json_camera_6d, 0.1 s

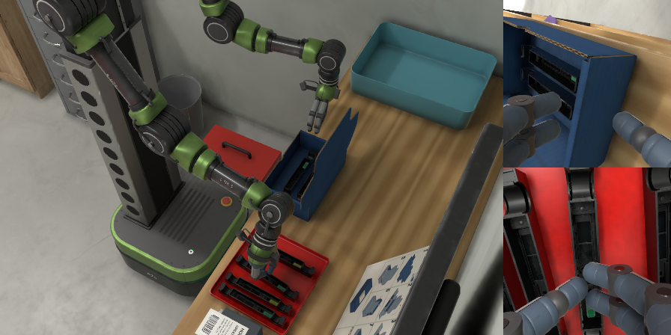R 36 277 1605, 8 56 82, 58 -69 42, 0, tips 0 -8 145, 12 6 147, -12 6 146. L 202 -126 1863, -25 95 20, 32 -11 94, 39, tips 0 29 145, 12 -28 146, -12 -28 147. Base. Camera 1522, -5 -59 -80
{"right": {"position": [0.036, 0.277, 1.605], "rotation": [-0.808, -0.448, 0.382, 0.584, -0.694, 0.422], "gripper": 0.000, "thumb": [0.000, -0.008, 0.145], "index": [0.012, 0.006, 0.147], "middle": [-0.012, 0.006, 0.146]}, "left": {"position": [0.202, -0.126, 1.863], "rotation": [-0.915, -0.297, 0.272, 0.316, -0.113, 0.942], "gripper": 0.039, "thumb": [0.000, 0.029, 0.145], "index": [0.012, -0.028, 0.146], "middle": [-0.012, -0.028, 0.147]}, "base": [0.000, 0.000, 0.000]}

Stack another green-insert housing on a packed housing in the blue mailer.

{"right": {"position": [0.036, 0.283, 1.610], "rotation": [-0.802, -0.456, 0.387, 0.593, -0.689, 0.418], "gripper": 0.013, "thumb": [0.000, -0.019, 0.145], "index": [0.012, 0.018, 0.147], "middle": [-0.012, 0.018, 0.146]}, "left": {"position": [0.202, -0.126, 1.863], "rotation": [-0.915, -0.294, 0.276, 0.319, -0.112, 0.941], "gripper": 0.040, "thumb": [0.000, 0.029, 0.145], "index": [0.012, -0.027, 0.146], "middle": [-0.012, -0.028, 0.147]}, "base": [0.000, 0.000, 0.000]}
